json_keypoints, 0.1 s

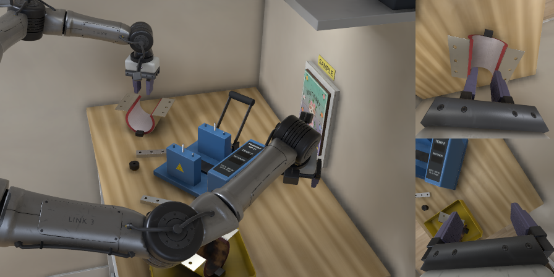R 715 -56 235, 20 44 -88, 91 -41 0, 94. L 479 578 142, 0 0 -100, -89 46 0, 28. Camera 275 -979 1003, 21 80 -56, 97 -25 2
{"right": {"points": [691.2, -108.5, 340.4, 662.8, -32.4, 235.3, 766.6, -79.3, 235.0]}, "left": {"points": [478.9, 577.6, 262.3, 457.7, 589.2, 142.4, 500.4, 567.0, 142.3]}}

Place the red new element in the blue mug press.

{"right": {"points": [691.2, -108.4, 340.4, 662.8, -32.4, 235.3, 766.6, -79.2, 235.1]}, "left": {"points": [479.6, 578.2, 252.3, 458.5, 590.0, 132.4, 501.0, 567.5, 132.3]}}
